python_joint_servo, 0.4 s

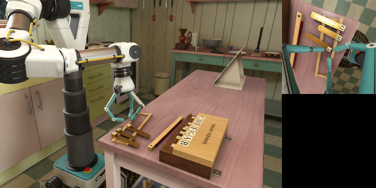R joints 56 47 -74 116 -125 89 80, 430 -140 25, 17 -5 -98, -96 24 -18, 34, tips 0 -23 168, 20 12 167, -20 12 168. Torso joints 410. Base. Camera 804 -779 438, -42 84 -35, 89 45 1
arm.servo_j([0.982, 0.818, -1.296, 2.025, -2.189, 1.561, 1.391])
arm.gripper.move(0.034)
arm.move_thumb(0.000, -0.023, 0.168)
arm.move_index(0.020, 0.012, 0.167)
arm.move_middle(-0.020, 0.012, 0.168)
torso.move(0.410)
base.move(0.000, 0.000, 0.000)

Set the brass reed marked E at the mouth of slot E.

arm.servo_j([0.960, 0.816, -1.315, 1.990, -2.208, 1.512, 1.375])
arm.gripper.move(0.028)
arm.move_thumb(0.000, -0.021, 0.168)
arm.move_index(0.018, 0.010, 0.167)
arm.move_middle(-0.018, 0.010, 0.168)
